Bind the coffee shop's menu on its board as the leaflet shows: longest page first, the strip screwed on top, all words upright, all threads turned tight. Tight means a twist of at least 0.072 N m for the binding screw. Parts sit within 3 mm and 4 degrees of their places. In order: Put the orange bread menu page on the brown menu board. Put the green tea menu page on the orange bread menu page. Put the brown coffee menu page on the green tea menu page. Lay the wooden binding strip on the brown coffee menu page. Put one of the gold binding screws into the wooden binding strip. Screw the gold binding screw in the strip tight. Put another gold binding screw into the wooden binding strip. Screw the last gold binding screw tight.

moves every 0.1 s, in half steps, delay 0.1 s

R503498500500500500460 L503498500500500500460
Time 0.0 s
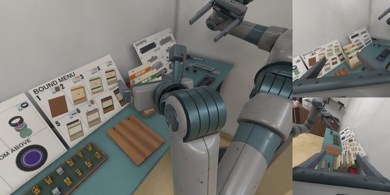C539 R555552420421544457441467574128e609566520 L493566351467533588594506533128e527623267

R500502503500500500460 L501500502500500503460
R492510506499500498460 L496502501500500510460
R478522515498500494460 L490506503501500517460
R465532520497500493460 L483510504503500526460
R448546528496498488469 L475514504504498537482
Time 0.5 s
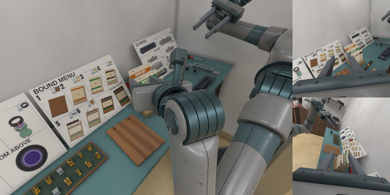C539 R553554421422545457441469574048e609569521 L491566352465531589594512533043e527625268

R435560537493498485500 L470518504505498547500
R424570543493498482500 L467520503504498556500
R419576547492500481500 L468520505505498560500
R416580549492500481500 L471520505506498562500
R413580549492500481500 L477518506504498563500
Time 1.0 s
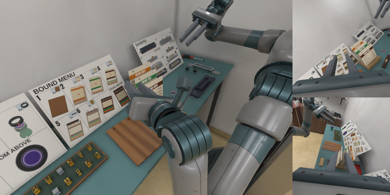C539 R537568429429552453436481575028e610585521 L484571353456513589583544534035e531641279

R413580552494498479500 L483518504506498565500
R413578549494498479500 L490516503506498565500
R415578550492500481500 L497518503506498565500
R418574548492500481500 L504518502504498563500
R425568544493500482500 L510520502504498563500
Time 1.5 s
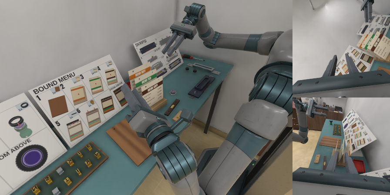C539 R518585440439560449433495574028e610597519 L481575353455487589553576538035e540661299

R438556537496500485500 L514522502506498565500
R451544529497500490500 L521526501506498565500
R465530520497500493500 L528528500507498563500
R480518513 L534532501504498563500
L537536501504498563500
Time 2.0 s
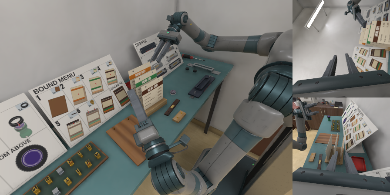C539 R505597447446564446432505574028e605601514 L485582354467462587509590543035e550674324

R500500503 L540538499504498563500
L543542499506500562500
L543540499504500556500
L538538500503500549500
L531530501502500537500
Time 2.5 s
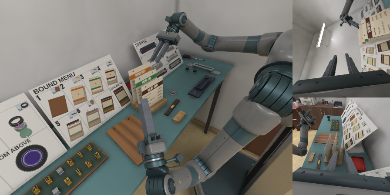C539 R505597448445564446433505574028e605601514 L493591353486449585470584546035e555677338

L523522500501500527500
L516514500501500517500
hold
hold
hold
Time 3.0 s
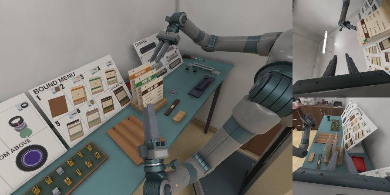C539 R505597447445564446433505574028e605601514 L496594353492446584460579547035e555677342

hold
hold
hold
R504496499 L506496501
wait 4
R498504494
R492512486
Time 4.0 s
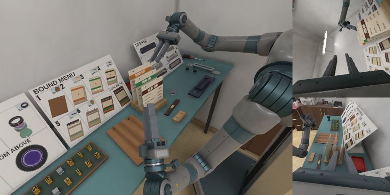C539 R505597447445564446433505574028e605601514 L496594353492446584460579547035e556677341

R480526475502500499500
R471538467
R463546460
R463546460
R470538465
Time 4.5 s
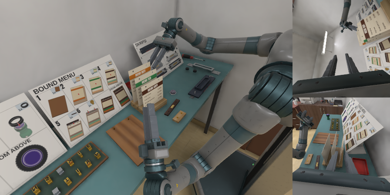C539 R499604441446565446433505574028e601603511 L496594353492446584460579547035e556677341

R478528476501502502500
R490514488
R498506494
hold
R502498499500500500472
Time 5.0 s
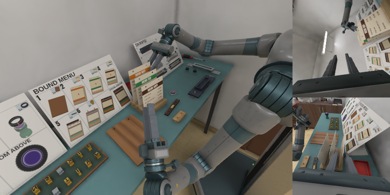C539 R495609437445565447433504574028e598606507 L496594353492446584460579547035e556677341

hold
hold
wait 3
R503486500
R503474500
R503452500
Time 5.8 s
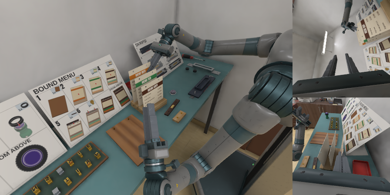C539 R495608437445565447433504574000e598606507 L496594353492446584460579547035e556677341

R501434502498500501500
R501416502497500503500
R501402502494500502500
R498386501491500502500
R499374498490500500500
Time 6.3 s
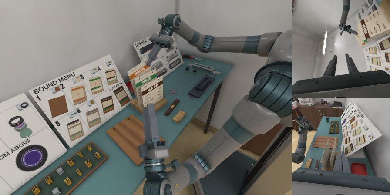C539 R495595437445564446433505574000e595597507 L496594353492446584460579547035e556677341

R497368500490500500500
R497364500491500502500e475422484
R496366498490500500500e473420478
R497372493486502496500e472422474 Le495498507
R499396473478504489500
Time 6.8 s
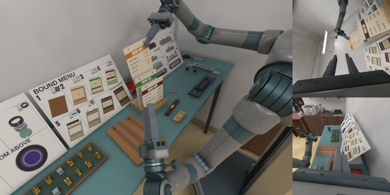C539 R493564437445559441433511573000e589577503 L496594353492446584460579547035e556677342

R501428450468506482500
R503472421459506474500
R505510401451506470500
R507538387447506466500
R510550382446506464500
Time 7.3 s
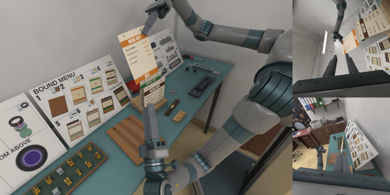C539 R492555426450552430439537571000e584576498 L496594353492446584460579547035e555677342

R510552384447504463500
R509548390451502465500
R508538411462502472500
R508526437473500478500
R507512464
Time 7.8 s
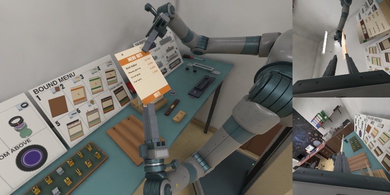C539 R493565402459535416456573552000e580595489 L496594353492446584460579547035e555677342

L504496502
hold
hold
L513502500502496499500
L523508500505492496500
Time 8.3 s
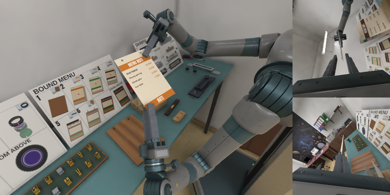C539 R494567397461532414460579547000e579599486 L496594353492446584460579547035e555677342

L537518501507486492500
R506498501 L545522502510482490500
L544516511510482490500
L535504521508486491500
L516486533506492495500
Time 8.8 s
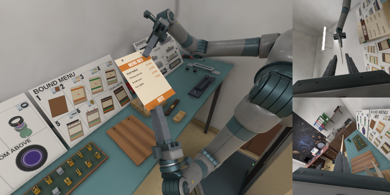C539 R494567397461532414460578547000e579599486 L504598355478442579460579546035e571681352

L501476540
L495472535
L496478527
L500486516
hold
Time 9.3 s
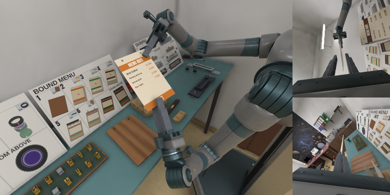C539 R494567397461532414460578547000e579599486 L503594361477441578460578547035e570680358

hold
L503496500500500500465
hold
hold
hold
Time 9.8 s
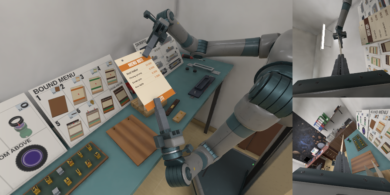C539 R494567397461532414460579547000e579599486 L503593362477442578460579547000e570679358

hold
R503498500500500500500
hold
hold
R503498500500500500528
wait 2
L503498500
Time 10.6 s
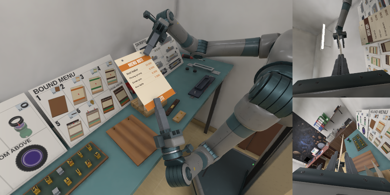C539 R494567397461532413460579547028e579599486 L503593362477442578460579547000e570680358

R509494508
R515490522e506506508
R522488537503500500500 L500502497499500498500
R527494550504500499500 L496508488495498494500
R530516540512498498500 L489520473489498486500
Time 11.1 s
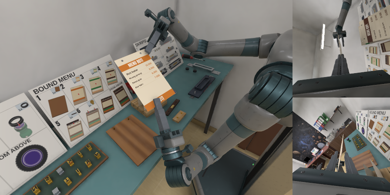C539 R496566403461533414460578548028e581599489 L503594361476443578461580546000e570680357

R525548516522496498500 L482536458480496478500
R516584485532494498500 L476552448472496468500
R509606460540492499500 L472568440464494462500
R504618448544490498500 L474578442461494457500
R500618446546488497500 L479584448456494458500e520494371
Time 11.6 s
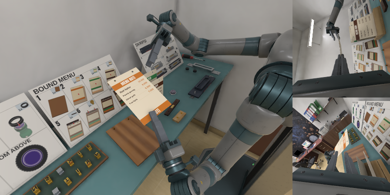C539 R499583400465552422459566562028e581597490 L497606350463467587480594527000e573682334

R498604453540488496500 L483588457453498458500e515486378
R497578464530490496500 L487592464452500459500
R500548477520494497500 L489590470454502462500
R501524489512496498500 L492582473458504467500
L494566479465504472500
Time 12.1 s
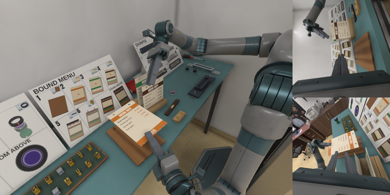C539 R498599392472568432456554572028e576594484 L494624343459506591506600496000e575679313

L496550485475504479500e502478432
L498530491484502487500e506484449
hold
L502504499496500498500
hold
